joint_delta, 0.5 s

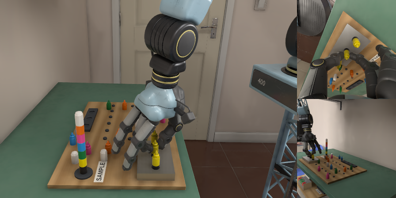R joints -14 27 -2 131 -19 22 10, 536 61 68, 4 -14 -99, 94 34 -1, 10, tips 0 -18 174, 30 95 176, 0 16 176, -30 95 176. Torso joints 506. Camera 679 599 425, -20 -90 -39, -98 21 3

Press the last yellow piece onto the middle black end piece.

R502496501501501505497490t500504498i500500500m500493498r500500500
